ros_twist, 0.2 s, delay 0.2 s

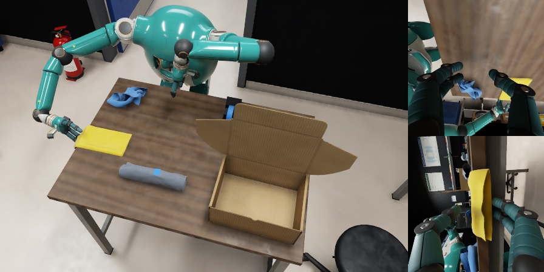R 602 -281 -3, 22 97 -5, -2 -5 -100, 55, tips 0 -36 146, 12 36 147, -12 35 147. L 378 107 173, -4 -20 -98, 100 -1 -4, 47, tips 0 32 146, 12 -31 147, -12 -31 147. Base. Camera 1321 470 1184, -58 -15 -80, -25 97 1

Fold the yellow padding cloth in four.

right_twist: {linear: {x: -0.002, y: -0.023, z: 0.017}, angular: {x: 0.00, y: 0.00, z: 0.00}}
right_gripper: {position: 0.055}
right_thumb: {thumb_x: 0.000, thumb_y: 0.000, thumb_z: 0.000}
right_index: {index_x: 0.000, index_y: 0.000, index_z: 0.000}
right_middle: {middle_x: 0.000, middle_y: 0.000, middle_z: 0.000}
left_twist: {linear: {x: 0.000, y: 0.000, z: 0.000}, angular: {x: 0.00, y: 0.00, z: 0.00}}
left_gripper: {position: 0.047}
left_thumb: {thumb_x: 0.000, thumb_y: 0.000, thumb_z: 0.000}
left_index: {index_x: 0.000, index_y: 0.000, index_z: 0.000}
left_middle: {middle_x: 0.000, middle_y: 0.000, middle_z: 0.000}
cmd_vel: {linear: {x: 0.000, y: 0.000}, angular: {z: 0.00}}
